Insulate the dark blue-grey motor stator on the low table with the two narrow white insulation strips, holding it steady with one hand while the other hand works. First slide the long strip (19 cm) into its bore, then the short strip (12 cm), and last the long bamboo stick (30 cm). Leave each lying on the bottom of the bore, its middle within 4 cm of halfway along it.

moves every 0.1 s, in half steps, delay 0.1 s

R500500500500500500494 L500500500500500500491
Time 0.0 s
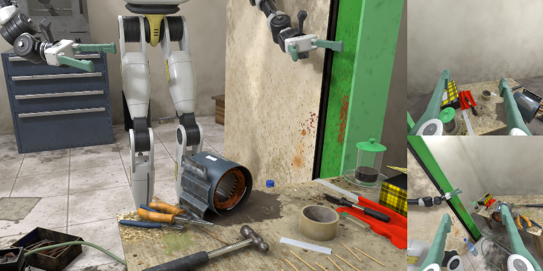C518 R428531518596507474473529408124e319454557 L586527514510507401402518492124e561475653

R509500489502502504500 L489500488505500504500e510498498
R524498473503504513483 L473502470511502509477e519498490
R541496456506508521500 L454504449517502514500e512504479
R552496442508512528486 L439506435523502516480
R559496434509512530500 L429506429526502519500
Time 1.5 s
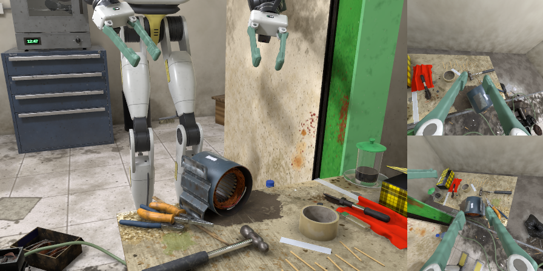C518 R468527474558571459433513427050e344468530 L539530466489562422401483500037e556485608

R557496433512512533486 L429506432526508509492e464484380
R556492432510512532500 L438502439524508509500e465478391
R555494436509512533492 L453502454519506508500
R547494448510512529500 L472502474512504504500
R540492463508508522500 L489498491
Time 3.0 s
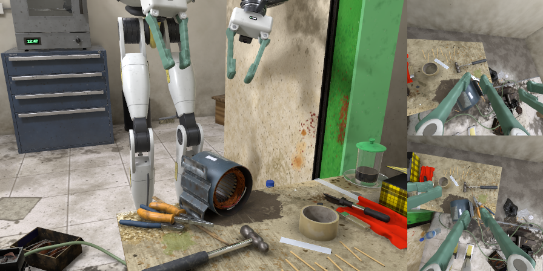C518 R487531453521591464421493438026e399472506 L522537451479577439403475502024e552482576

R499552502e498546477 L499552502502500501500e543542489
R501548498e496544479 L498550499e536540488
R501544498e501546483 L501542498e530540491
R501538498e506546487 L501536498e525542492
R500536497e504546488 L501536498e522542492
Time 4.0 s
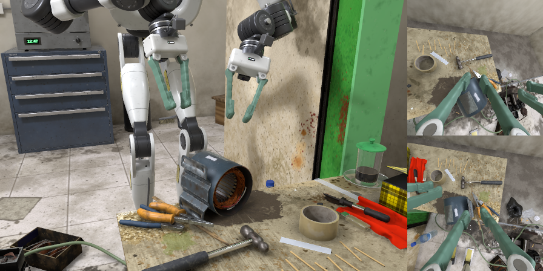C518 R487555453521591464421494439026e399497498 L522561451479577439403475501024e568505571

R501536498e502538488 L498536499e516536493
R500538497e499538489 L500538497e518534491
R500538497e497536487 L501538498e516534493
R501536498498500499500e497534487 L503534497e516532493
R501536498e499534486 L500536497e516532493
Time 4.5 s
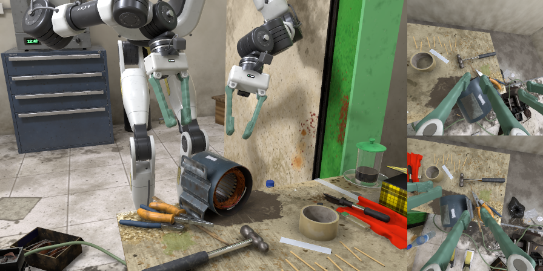C518 R487565453521591464421494438026e400507494 L523571451480576439403475501024e572514569

R498540499e498532483 L500538497e518532491
R500534497e502530481 L501536498e520530491
R501526498e507528482 L501526498e520526491
R501516498e504512483 L500516500497500500500e519512492
R501506498e500498487 L501504498e515498494
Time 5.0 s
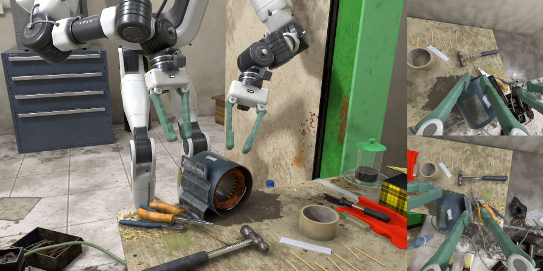C518 R487574452521591463421494439026e399516490 L523580450480576439403475501024e577523566

Re498494493
hold
hold
L500502500
hold
L498500499e481514508
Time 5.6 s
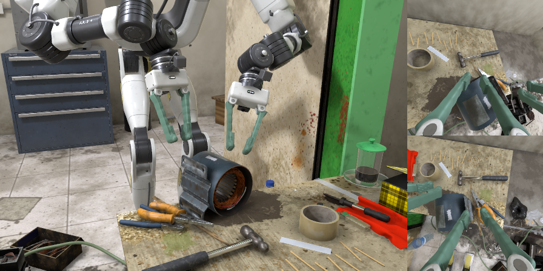C518 R487574452521591463421493438026e399515488 L523580450480576438403475502024e579522566

Le462528518
Le454532522
Le452528520
Le451526519
Le448526519
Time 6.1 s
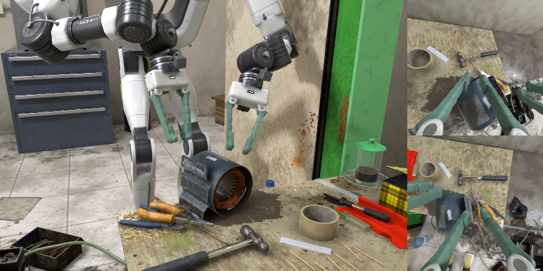C518 R487574452521591463421494438026e399515488 L523579450479576438403475502024e570528570

Le446524518
Le446520515
Le451516512
hold
hold
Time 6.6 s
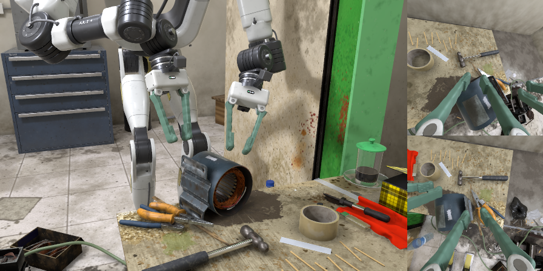C518 R487574452521591463421494438026e399515488 L523580450479576438403475502024e556534574

L503500500
hold
hold
R521514496499500502500 L519502518502498501500
R542528496 L542504537503496503500e512506536
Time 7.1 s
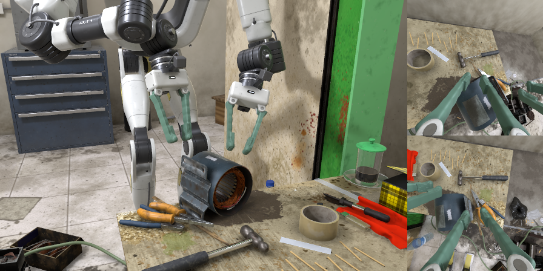C518 R488574452521591463421493438026e399515488 L523579450479576438403475502024e556534575

R551532495 L562508553502494504500e518508554
R543526494498498499500 L573508562502494504500e526506563
R525516497 L576510568502492504500
L578510569503492505500
L579514567505490504500e532494562
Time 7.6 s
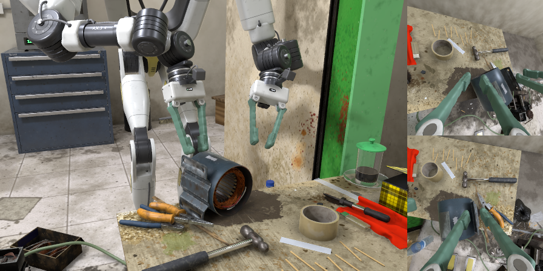C518 R498581451521590463422492438026e405514487 L541582466481576438404472495024e562536589

L583518565504488501500e527494558
L582528561507486498500e524492556
L581536559509484495500e519492549
L581544553512480489500e511494543
L582552549514476486500e507494536
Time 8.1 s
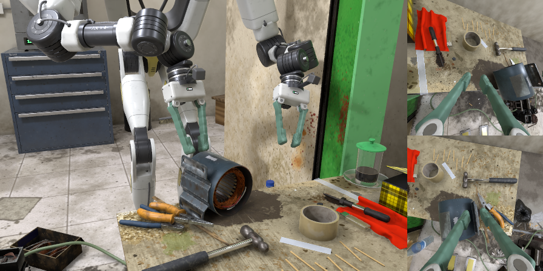C518 R498580451521590463422493438026e405514487 L561587482488579440405473483024e569534605

L580558545515474484500e506494528
L581560543517474483500e508494522
L580562545515474481500e510496516
L574558542514474483500
L562548535513478485500
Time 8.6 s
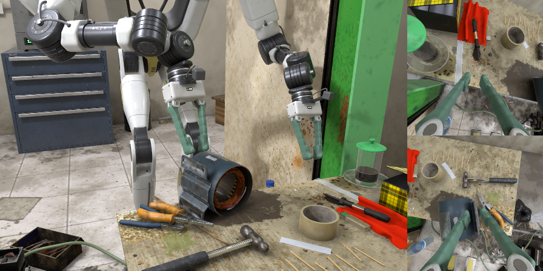C518 R498581451521590463422493438026e405514487 L585605496515587453410492456024e571532612

L545532524509484489500
R501500498 L524518512505492494500
hold
hold
hold
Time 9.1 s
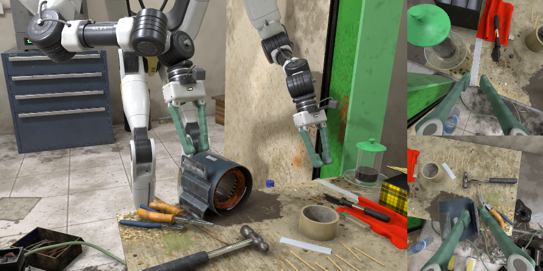C518 R498580451521590463422493438026e405514487 L594611500525588460415500448024e574531612

hold
R501516496 L501520496
R501532493 L504538493
R502538491 L506548489
R504534493 L506548489e491506477
R504530495 L504542493
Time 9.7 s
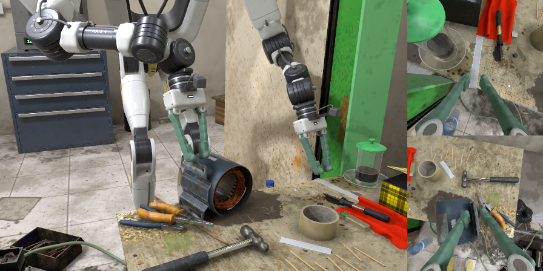C518 R498586449521590463422492438026e405513486 L594617498525588460415500448024e575531609

R504526495 L502528494
R503514497 L503514497
R501506498 L501512498500500500497
hold
R501500498500500500474 L501512498500500500490
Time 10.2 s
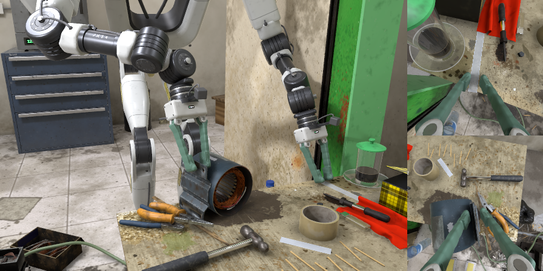C518 R499591449521590463422493438026e405513486 L595623497525588460415500448024e573532606

R501500498 L501512498500500500490
L503510500500498500484
hold
L503510500500500500500
hold
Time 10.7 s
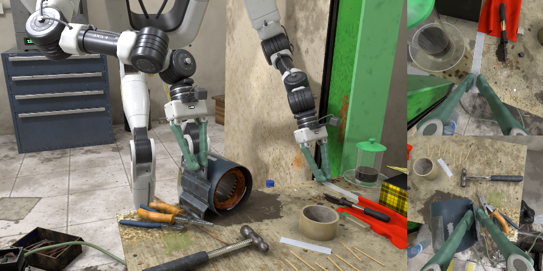C518 R499591448521590462422492438002e405513486 L595623497525588461415500447004e573532605

hold
hold
hold
hold
L495486509
L489462517
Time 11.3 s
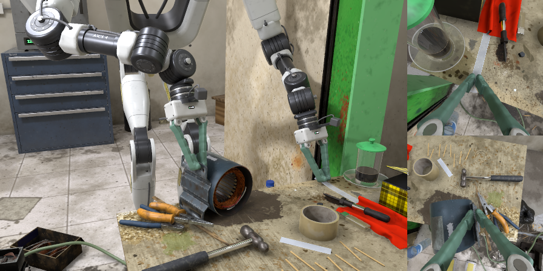C518 R499591448521590462422493438002e405513486 L595623497525588460415500448001e573532605

L481444520
L466438519499500502500e494498539
L443448513499500504500e482502529
L419460504499500504500e476506517
L404468497499500504500
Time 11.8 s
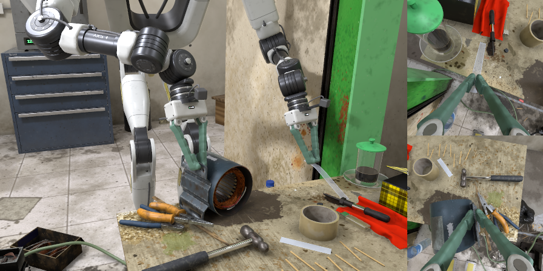C518 R499591448521590462422492438002e405513486 L585609502523589460415498448000e572532614

L401472494499500507500
L400474493499500507500
L400474496499500507500
L401474502498500506500e497504487
L401476504498502506500e508500481
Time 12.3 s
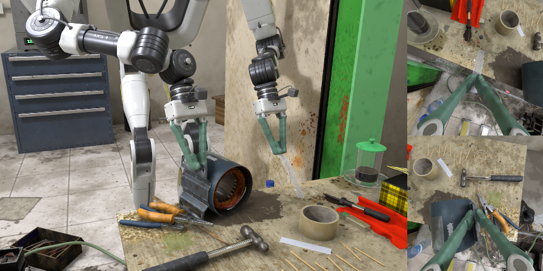C518 R499591448521590462422493438002e405513486 L558601501518589459415493447000e569533614

L407476512e524494471
L416478517500500503500e529492462
L425482522500500503500e532490454
L435486522
L444488524
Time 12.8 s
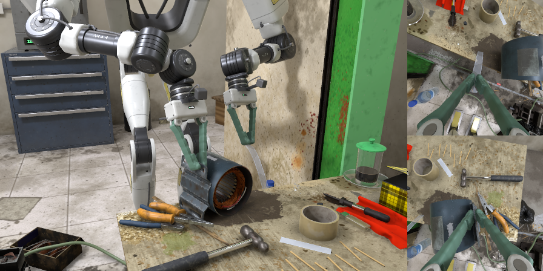C518 R499591448521590462422493438002e405513486 L535595505515589458415490448000e576531604

L444488524
L444488527
L444488527
L444488527e508476427
L433484531e494478425
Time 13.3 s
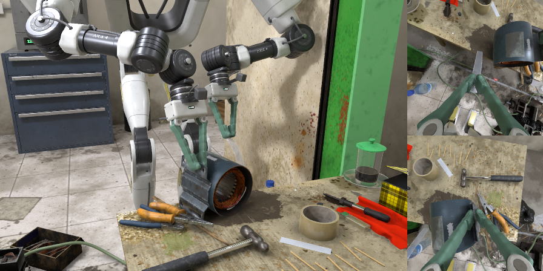C518 R499591448521590462422492438002e405513486 L520592512516589457415490448000e585523579

L416480537e470484411
L402482528e438502418
L396486508e416520445
L399494482e407534475
L409502459503500503500e409538495
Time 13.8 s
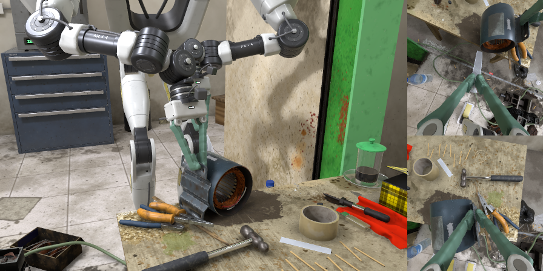C518 R499591448521590462422493438002e405513486 L500588517516589457415490448000e575520556

L428504452e422530504
L448504460e443520503
L467502473e466510501
L486502489e487504500
hold
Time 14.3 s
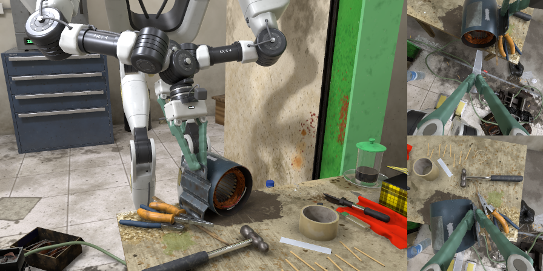C518 R499591448521590462422493438002e405513486 L482589507515590459415490448000e556527556

hold
hold
hold
hold
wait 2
L515504479497494497500
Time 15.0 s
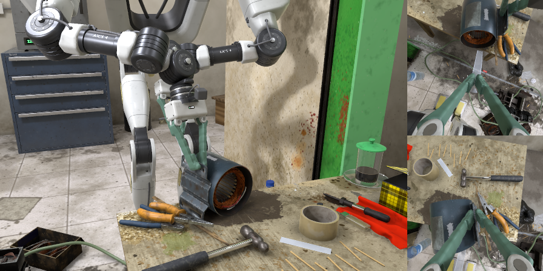C518 R499591448521590462422493438002e405513486 L482589507515590458415490448000e556527556

L530510457495488496500
L538512444494484495500
L541514443494482495500
L540520442493482496500
L535530448494484498500
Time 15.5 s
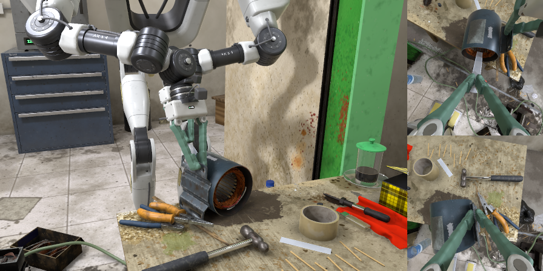C518 R499591448521590462422493438002e405513486 L491592494524587457422490438000e556526554

L527540457497488497500
L519548467497492497500
L517552473498494499500
L514550473499494502500
L514546473
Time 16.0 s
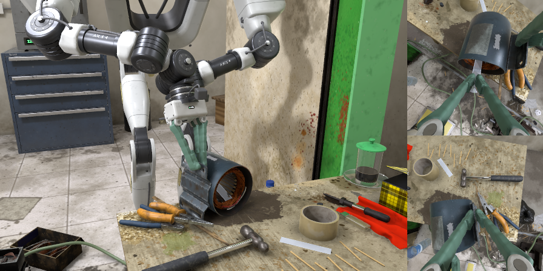C518 R499591448521590462422493438002e405513486 L497603484530585457428491431000e550529557

L517538473
L517530475
L516526477498500499513
L510516488
hold
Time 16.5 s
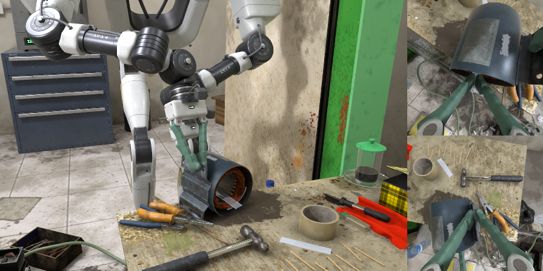C518 R499591448521590462422492438002e405513486 L502613477531585458430490430000e545531560

hold
hold
L501500498
hold
hold
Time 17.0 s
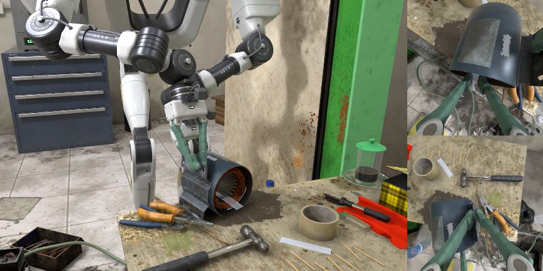C518 R499591448521590462422493438002e405513486 L502613477530585457430490430013e545531560

hold
hold
hold
hold
hold
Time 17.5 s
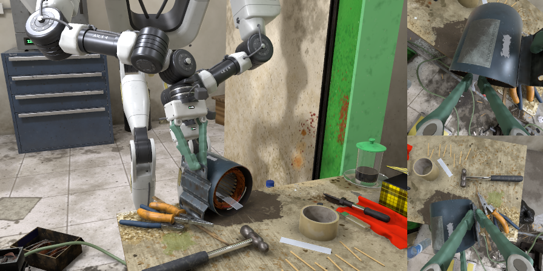C518 R499591448521590462422493438002e405513486 L502613477530585457430490430013e545531560

hold
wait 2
L492484516
L487466535
L496454556
L515448567500502500500
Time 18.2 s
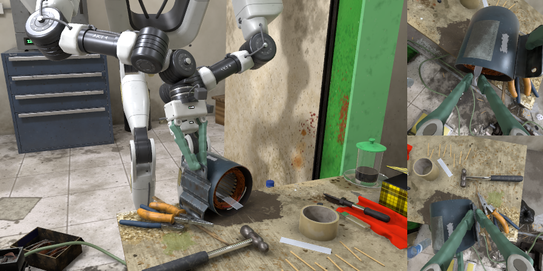C518 R499591448521590462422493438002e405513486 L500608482530585457430490430013e548530560

L546450558503506500500
L571452537504510501500
L586456518504514501500
L590460507503514500500
L586464493503512500500
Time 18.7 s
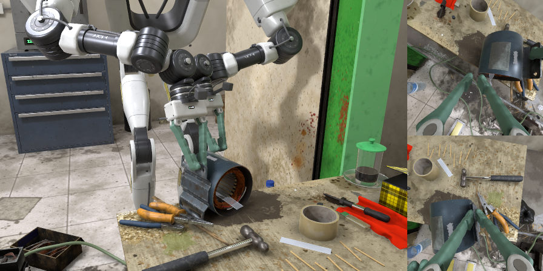C518 R499591448521590462422493438002e405513486 L516595493525586456424490436013e571526565

L579466479503512500500e518516579
L570468462503510500500
L558472444
L547476427500502497500
L534480414500500497500
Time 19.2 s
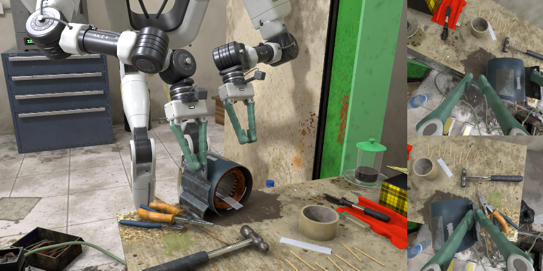C518 R499591448521590462422492438002e405513486 L534587486521588457419491442013e573531584

L526482405500498500503
L521482401500496500500
L518482401
L518482401498496499500
L518484401498496499500
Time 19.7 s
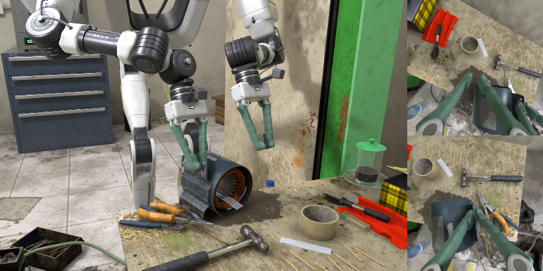C518 R499591448521590462422492438002e405513486 L542582458522588458420493441016e558532570

L518484401500496500500e460470416
L520482403500496500500e460464416
L519482404
L517484416498498499500
L513488433500498500500
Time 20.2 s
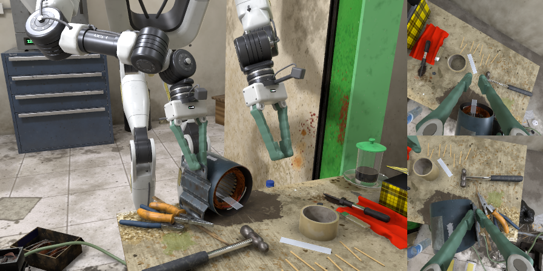C518 R499591448521590462422493438002e405513486 L546578434524588460422493438016e549523548

L507492457500498500500
L504496480
hold
hold
hold
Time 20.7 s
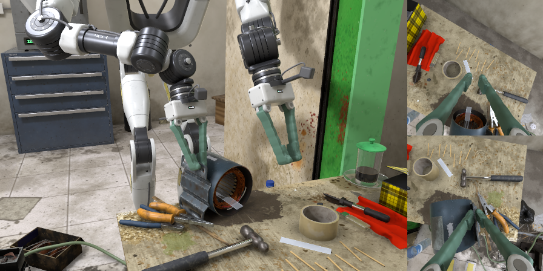C518 R499591448521590462422493438002e405513486 L548576424524588460422493437016e546516538

L500502500
R502498501e500508500 L500508500e499510502
Re501516498 L500516503e499518502
R501498498e501524498 L499524502e500526500
Re501530498 L500528500e501530498
Re504536498 L500534500e503536500
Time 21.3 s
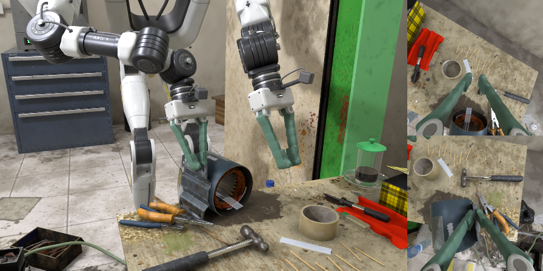C518 R499591448521590463422493438002e405516486 L548580424524588460422493437016e546520538

Re507538498 L500536500e504540498
Re508542499 L500538500e504542498
Re513542500 L500536500e504542498
Re514540499 L500534500e504540498
R501500498e514534499 L500530500e504536498
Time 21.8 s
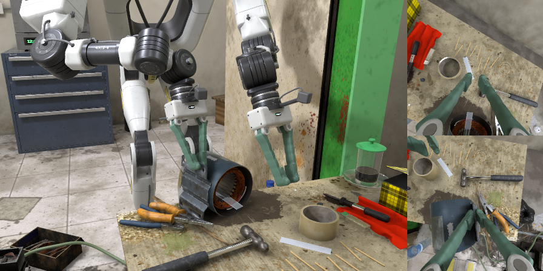C518 R499591449521591463422493438002e407527486 L548590424524588460422493437016e546531538

Re511528499 L502526501e504530498
R503500500e510522498 L501520498e503522500
Re504514498 L501512498e501514498
hold
hold
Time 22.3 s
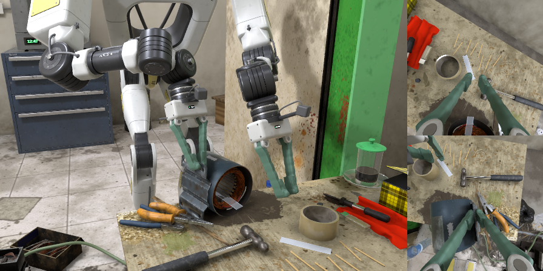C518 R499591448521591463422493438002e411534486 L548596424524588460422493437016e547538538

L500500500
hold
hold
L501522498500496497500
L503544497498494496500
L504556495498494493500
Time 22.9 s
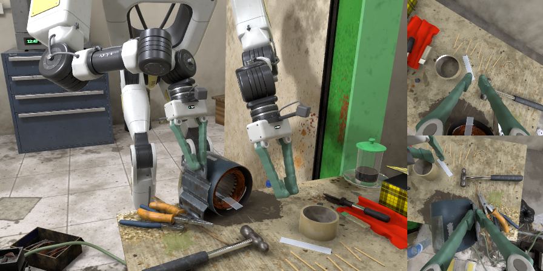C518 R499591449521590463422493438002e411534486 L548598424526588460423494437016e547538537

L502560494498492493500
L502562494498492493500
L502564494499494494500
L504560493498494496500
L502554494498494496500
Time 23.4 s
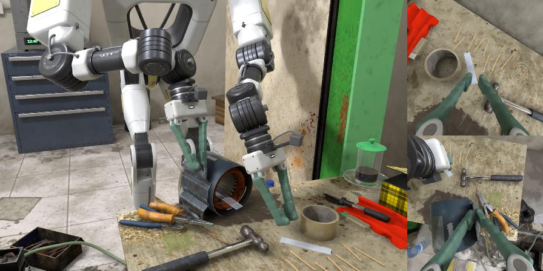C518 R499591448521590463422493438002e411534486 L549614422534586461427498432016e542534532

L504542495
L504530495
L504516498
L503512500500500500483
hold
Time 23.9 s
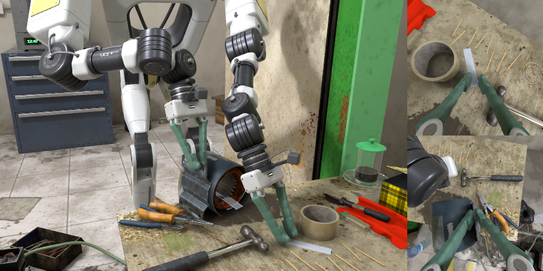C518 R499591449521590463422493438002e411534486 L550622421537585462429499429017e534525524

hold
hold
hold
hold
hold
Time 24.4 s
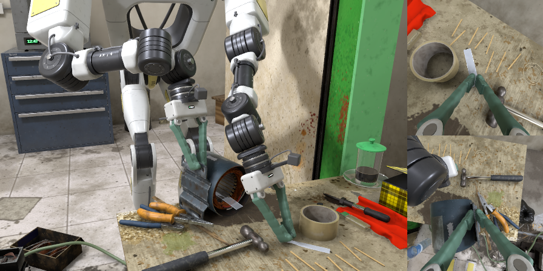C518 R499591448521590463422493438002e411534486 L550623421537585462429499429001e533525523

hold
L497496503499506502500e513534529
L493480505499510502500e526556550
L495466509499512502500e532552552
L491454511499516502500e536546550
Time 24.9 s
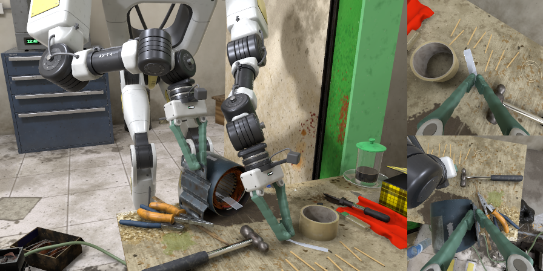C518 R499591448521590463422493438002e411534486 L549621421535585460427498432000e536531528

L488446511499518502500e539540550
L488444521500520500500
L489442535500520500500
L489446555501518498500
L493454575501516498500
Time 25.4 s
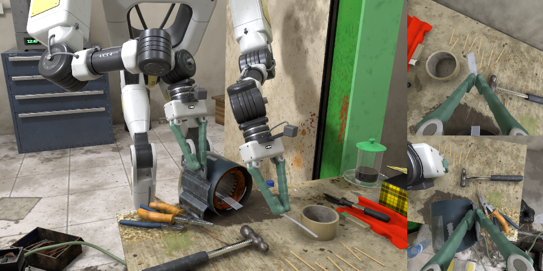C518 R499591448521590463422493438002e411534486 L546607427527585454416497445000e547542543

L495464589501514498500
L494468596503512497500
L488470596503512497500
L481474596501510498500
L473482594500508500500
